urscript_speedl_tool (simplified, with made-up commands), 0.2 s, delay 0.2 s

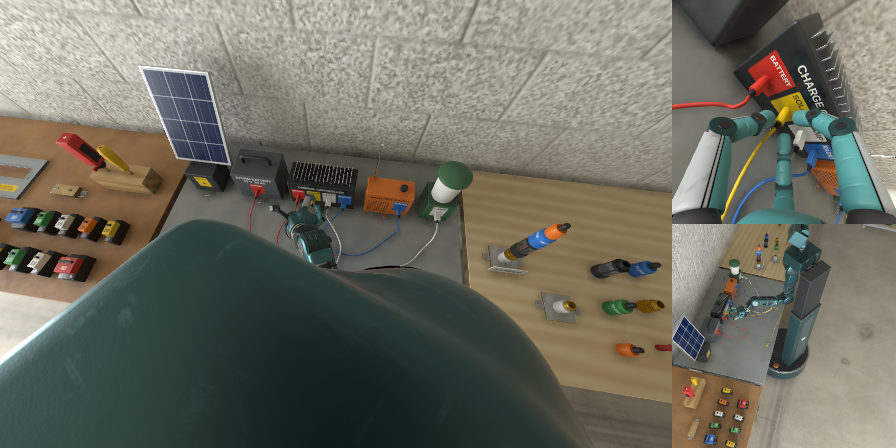R -80 704 410, 16 48 86, 90 -44 8, 25, tips 0 -21 152, 18 10 152, -18 10 152. Base. Head 41 64. Camera 769, 0 90 44, 100 0 0

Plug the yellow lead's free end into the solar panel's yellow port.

speedl(in_tool([-0.009, 0.011, -0.076, 0.10, -0.18, 0.00]), a=5)
rq_move(181)
set_thumb([0.000, 0.000, 0.000])
set_index([0.000, 0.000, 0.000])
set_middle([0.000, 0.000, 0.000])
set_base([0.000, 0.000, 0.00])
set_head([0.00, 0.00])
